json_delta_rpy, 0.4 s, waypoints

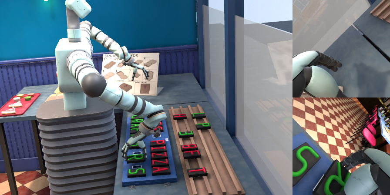R 218 -484 58, 1 0 -100, -99 15 -1, 67, tips 12 1 105, 18 81 105, 3 82 105. L 378 420 157, 1 0 -100, -100 0 -1, 81, tips 13 9 104, 18 -87 105, 3 -89 105. Base. Camera 95 -1841 743, 13 94 -30, 98 -16 -8

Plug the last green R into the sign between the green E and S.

{"right": {"position": {"x": 0.9, "y": -2.0, "z": -3.1}, "rotation": {"roll": 0.0, "pitch": 0.1, "yaw": -0.1}, "grip": 0.65, "thumb": {"thumb_x": 4.0, "thumb_y": 43.0, "thumb_z": -9.0}, "index": {"index_x": -1.0, "index_y": -32.0, "index_z": -3.0}, "middle": {"middle_x": 0.2, "middle_y": -15.7, "middle_z": -1.1}}, "left": {"position": {"x": -0.3, "y": 0.1, "z": 0.1}, "thumb": {"thumb_x": 0.1, "thumb_y": -0.2, "thumb_z": 0.2}, "index": {"index_x": 0.5, "index_y": -0.8, "index_z": -0.1}, "middle": {"middle_x": 0.5, "middle_y": -0.5, "middle_z": -0.2}}, "base": {"forward": 0.0, "left": 0.1, "turn_left": 0.0}}
